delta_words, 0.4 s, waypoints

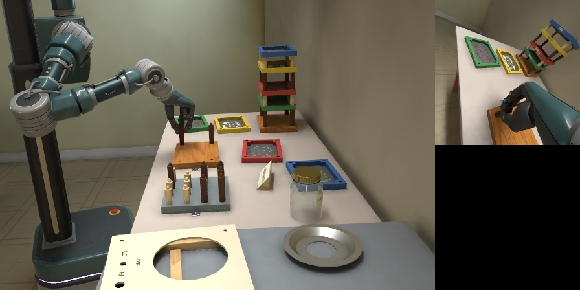R -136 398 1297, 2 100 0, 69 -1 72, 4, tips 15 38 124, 24 54 125, 5 59 124, -10 43 56, -22 42 51. Base. Camera 469, -1 33 94, 100 4 0

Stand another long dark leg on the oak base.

R left 2 down 10 near 2 cw 1 close 4t503523490i497489495m501488495r501500500l500500500 B500500500
